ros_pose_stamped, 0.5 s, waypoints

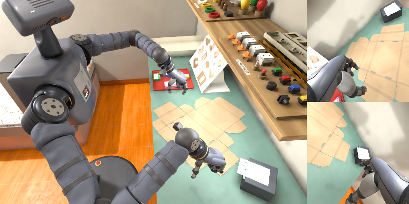R 581 -304 1002, -1 -22 -97, 95 29 -8, 72, tips 15 -12 123, 16 105 124, 6 44 74, -10 40 66, -21 39 60. L 530 125 1030, -9 2 -100, -99 14 9, 36, tips 15 -12 124, 15 -82 125, 6 -44 74, -10 -40 66, -21 -39 60. Base. Camera 387 -629 1664, 2 74 -68, 100 -6 -4
right_pose: {position: {x: 0.5808, y: -0.3042, z: 1.0019}, orientation: {x: 0.590, y: 0.800, z: -0.094, w: 0.062}}
right_gripper: {position: 0.0718}
right_thumb: {thumb_x: 0.0151, thumb_y: -0.0123, thumb_z: 0.1230}
right_index: {index_x: 0.0156, index_y: 0.1055, index_z: 0.1238}
right_middle: {middle_x: 0.0060, middle_y: 0.0437, middle_z: 0.0744}
right_ring: {ring_x: -0.0100, ring_y: 0.0397, ring_z: 0.0660}
right_little: {little_x: -0.0214, little_y: 0.0388, little_z: 0.0597}
left_pose: {position: {x: 0.5303, y: 0.1248, z: 1.0297}, orientation: {x: 0.653, y: -0.756, z: -0.036, w: 0.030}}
left_gripper: {position: 0.0360}
left_thumb: {thumb_x: 0.0148, thumb_y: -0.0117, thumb_z: 0.1244}
left_index: {index_x: 0.0149, index_y: -0.0817, index_z: 0.1252}
left_middle: {middle_x: 0.0059, middle_y: -0.0438, middle_z: 0.0742}
left_ring: {ring_x: -0.0101, ring_y: -0.0399, ring_z: 0.0664}
left_little: {little_x: -0.0215, little_y: -0.0391, little_z: 0.0597}
base: {forward: 0.0000, left: 0.0000, turn_left: 0.000}

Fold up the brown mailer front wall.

right_pose: {position: {x: 0.7174, y: -0.1664, z: 0.9414}, orientation: {x: 0.522, y: 0.836, z: -0.138, w: 0.097}}
right_gripper: {position: 0.0717}
right_thumb: {thumb_x: 0.0149, thumb_y: -0.0120, thumb_z: 0.1231}
right_index: {index_x: 0.0158, index_y: 0.1056, index_z: 0.1242}
right_middle: {middle_x: 0.0060, middle_y: 0.0437, middle_z: 0.0743}
right_ring: {ring_x: -0.0100, ring_y: 0.0398, ring_z: 0.0660}
right_little: {little_x: -0.0206, little_y: 0.0390, little_z: 0.0595}
left_pose: {position: {x: 0.5170, y: 0.2227, z: 0.9347}, orientation: {x: 0.626, y: -0.777, z: -0.054, w: 0.045}}
left_gripper: {position: 0.0364}
left_thumb: {thumb_x: 0.0145, thumb_y: -0.0118, thumb_z: 0.1244}
left_index: {index_x: 0.0147, index_y: -0.0823, index_z: 0.1253}
left_middle: {middle_x: 0.0060, middle_y: -0.0437, middle_z: 0.0746}
left_ring: {ring_x: -0.0102, ring_y: -0.0399, ring_z: 0.0666}
left_little: {little_x: -0.0211, little_y: -0.0391, little_z: 0.0588}
base: {forward: 0.0000, left: 0.0000, turn_left: -0.001}
